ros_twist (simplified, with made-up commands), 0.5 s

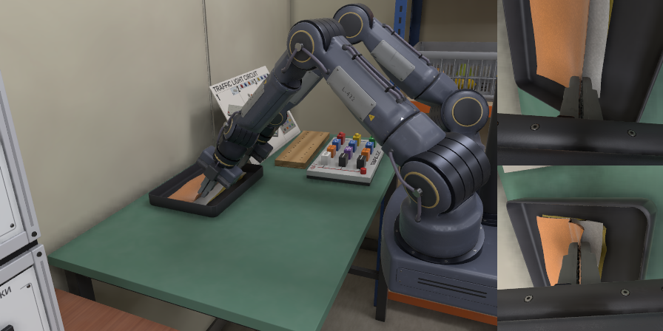R 657 -152 45, 58 1 -82, -82 0 -58, 2. L 659 43 43, 57 0 -82, -82 0 -57, 2. Base. Camera 35 970 550, 43 -83 -37, -89 -45 -4

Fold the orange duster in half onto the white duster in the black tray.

right_twist: {linear: {x: -0.009, y: -0.002, z: 0.004}, angular: {x: 0.00, y: 0.00, z: 0.00}}
right_gripper: {position: 0.026}
left_twist: {linear: {x: -0.010, y: 0.000, z: 0.004}, angular: {x: 0.00, y: 0.00, z: 0.00}}
left_gripper: {position: 0.026}
cmd_vel: {linear: {x: 0.000, y: 0.000}, angular: {z: 0.000}}
